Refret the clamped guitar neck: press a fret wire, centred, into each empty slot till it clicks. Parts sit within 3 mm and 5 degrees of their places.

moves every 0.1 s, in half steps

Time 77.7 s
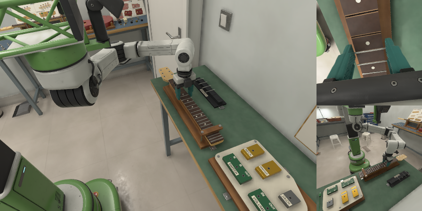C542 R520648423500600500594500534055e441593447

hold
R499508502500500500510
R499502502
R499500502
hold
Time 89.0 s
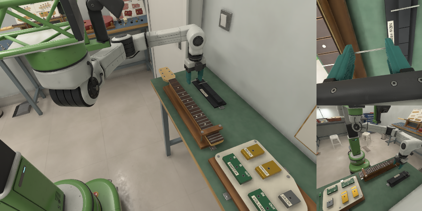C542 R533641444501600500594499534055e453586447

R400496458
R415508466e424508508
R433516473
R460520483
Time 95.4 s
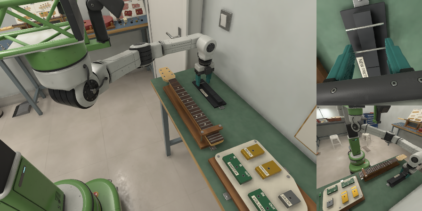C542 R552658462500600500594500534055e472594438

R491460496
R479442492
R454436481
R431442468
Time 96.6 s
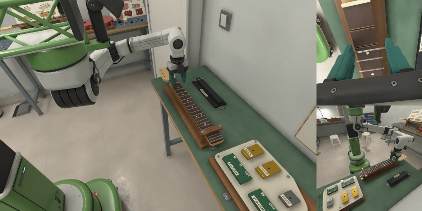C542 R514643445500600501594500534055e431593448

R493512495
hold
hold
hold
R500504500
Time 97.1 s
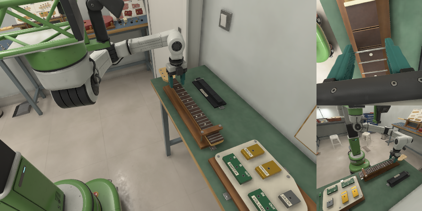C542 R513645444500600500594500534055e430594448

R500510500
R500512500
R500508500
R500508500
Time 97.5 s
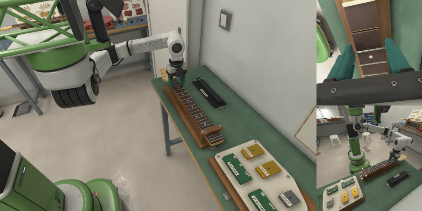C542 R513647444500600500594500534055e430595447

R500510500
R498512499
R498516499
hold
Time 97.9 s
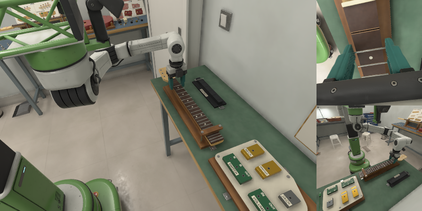C542 R513648444500600500594500534055e430596447

hold
R500508500500502500510
R500502500
R500500500
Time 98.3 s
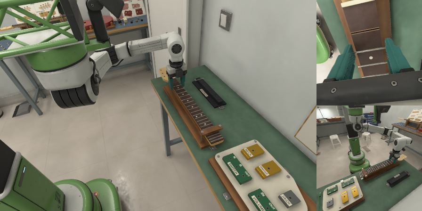C542 R513648444500600500594500533057e430596447

hold
hold
R500496500
R500486500
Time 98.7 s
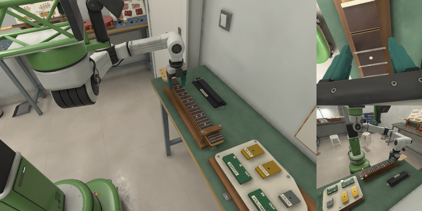C542 R513647444500600500594500533065e430596447

R503476503500500500511
R522468517
R543468533
R565478548e568472502
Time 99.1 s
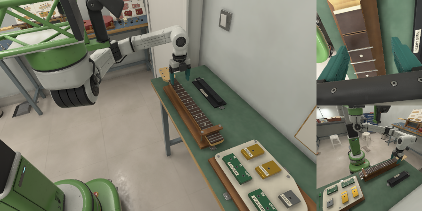C542 R519641449500600500594500533076e435592448

R578488559e580472498
R585502564e589482491
R584512566e594490484
R581526563e594494478
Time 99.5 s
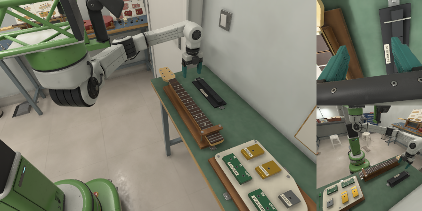C542 R537642463500600499594500533076e453588446

R576538559
R560546546
R540550530
R520540516
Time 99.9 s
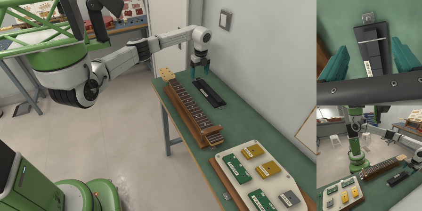C542 R548652471500600499594500533076e470589440

R508528507
R501514503
R500506500500498500500
hold
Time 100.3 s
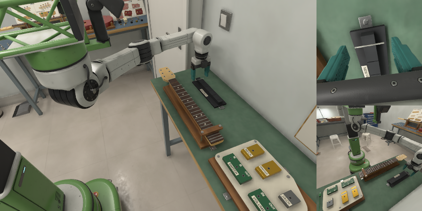C542 R548654471500600500594500534076e472591439

hold
R500512500
R498524499500500500490
R498524499
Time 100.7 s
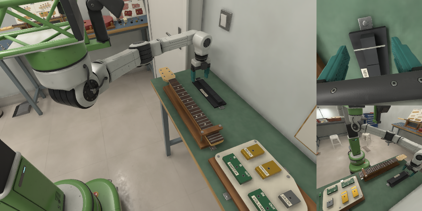C542 R548658471500600499594500534076e472592439

R500512500
R500504500
hold
R500500500502500501478
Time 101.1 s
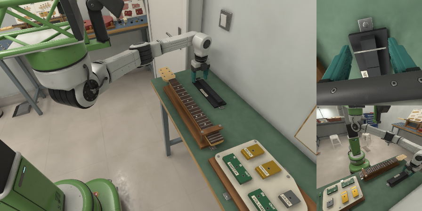C542 R548659472500600500594500534062e473593438

hold
R500500500500500500500
hold
hold
hold
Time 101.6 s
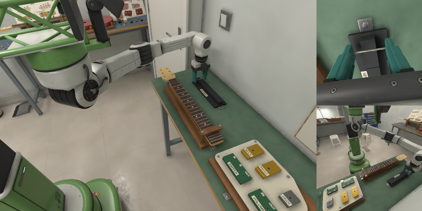C542 R548659472500600500594500534055e473593438

R501492498
R499480497
R491458495
R478442490
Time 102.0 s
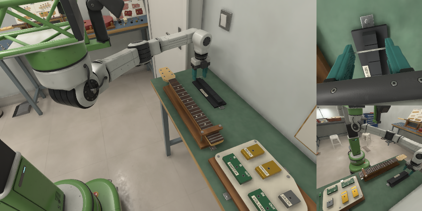C542 R547653471500600500594500534055e471592439

R455436479e435474531
R431442468e412480535
R413454459e398492532
R407470452e395502525
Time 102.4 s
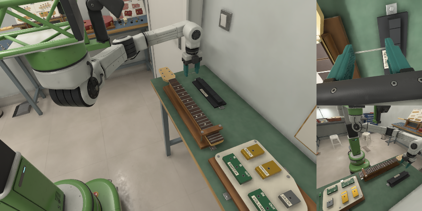C542 R532642464500600501594499534055e454588446

R403486451e396510516
R404498453e403516508
R417508458e414518502
R435516467
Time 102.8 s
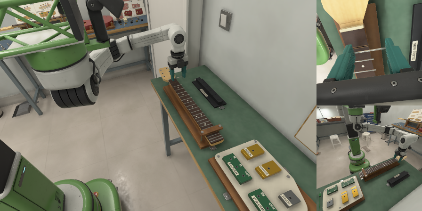C542 R514642454500600501594499534055e433591448

R461520479
R480518490
R493510495
R496504499
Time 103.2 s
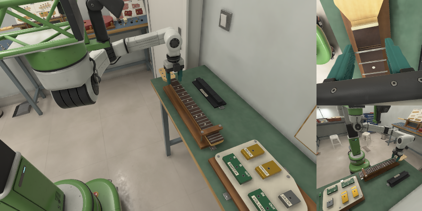C542 R510645452500600500594500534055e428593448

hold
hold
R500504500
R500510500
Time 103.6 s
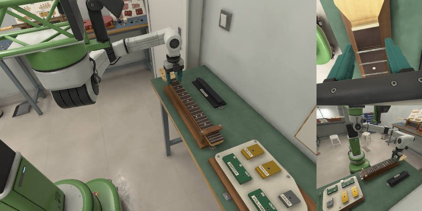C542 R510646452500600500594500534055e427594448

R500510500
R500508500
R500508500
R500510500
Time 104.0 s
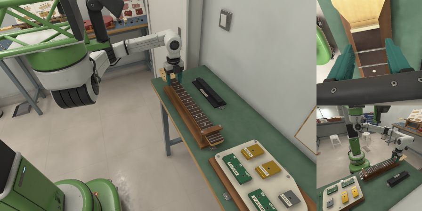C542 R510647452500600500594500534055e427595447

R500512500
R500516500
R500518500
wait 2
R500508500500500500510
R500502500
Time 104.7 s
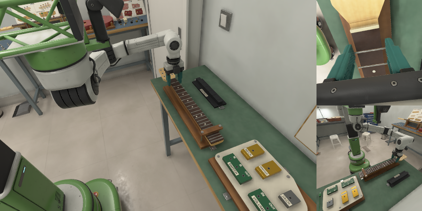C542 R510648452500600500594500533055e427595447

R500500500
hold
hold
R500496500
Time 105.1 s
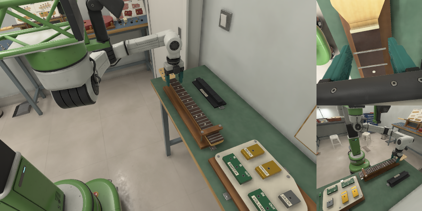C542 R510648452500600500594500534065e427595447

R500486500
R498474499500500500529
R497458497
R496446494e500466506
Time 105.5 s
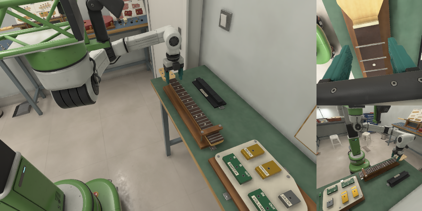C542 R509641452500600500594500534065e427593448

R490434486
R481430478e490476503
R476442472e485488501
R476460472
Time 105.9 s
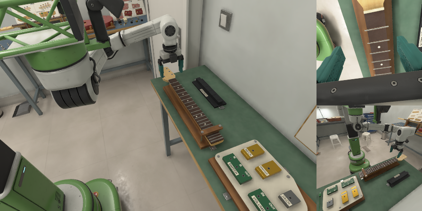C542 R506628447500600500594500533094e425587449

R482476478
R488488487
R495496492
R497498497
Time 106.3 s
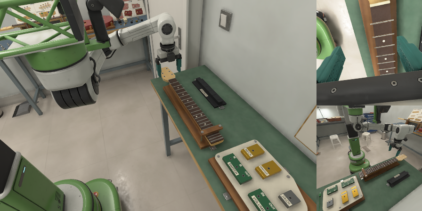C542 R503626445500600500594500534094e423586448

hold
hold
hold
hold
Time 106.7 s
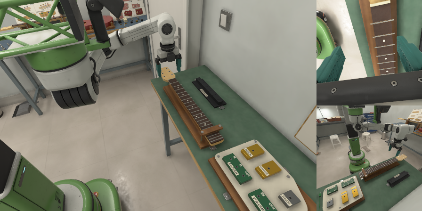C542 R503626445500600500594500534094e423586448

hold
hold
hold
hold
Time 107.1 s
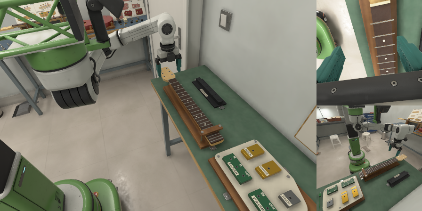C542 R503626445500600500594500533094e423586448

done
